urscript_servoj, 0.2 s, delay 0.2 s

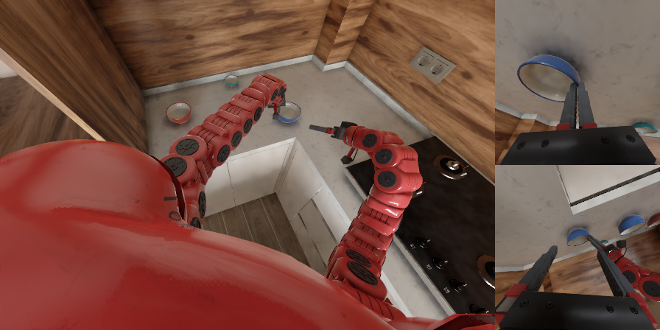R joints -1 13 14 26 63 -31 4, 700 -38 161, 54 60 -59, -48 79 37, 80. L joints 27 28 -17 1 -8 -20 36, 840 185 57, 50 0 -87, -39 89 -22, 3. Torso joints 732. Camera 147 29 683, 46 22 -86, 42 -91 0
servoj([-0.0209, 0.2246, 0.2376, 0.4512, 1.1042, -0.5386, 0.0686]) # right
rq_move(0) # right
servoj([0.4735, 0.4894, -0.3042, 0.0179, -0.1371, -0.3467, 0.6212]) # left
rq_move(245) # left
set_torso([0.732])

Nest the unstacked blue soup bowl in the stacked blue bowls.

servoj([-0.0199, 0.2241, 0.2375, 0.4524, 1.1046, -0.5389, 0.0708]) # right
servoj([0.6654, 0.4752, -0.4181, 0.0837, -0.1934, -0.4288, 0.6197]) # left
rq_move(255) # left
